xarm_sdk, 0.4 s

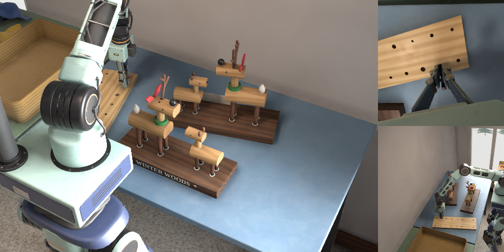R 562 284 43, -1 4 -100, 97 26 0, 7. Base. Camera -602 -708 1208, 63 38 -68, 51 -86 -2
arm.set_servo_cartesian([561.7, 283.8, 43.3, 179.8, -2.4, 105.1])
arm.set_gripper_position(45)
base.move(0.0, 0.0, 0.0)

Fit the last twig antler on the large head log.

arm.set_servo_cartesian([561.7, 283.8, 55.3, 179.7, -2.5, 105.1])
arm.set_gripper_position(0)
base.move(0.0, 0.1, 0.0)
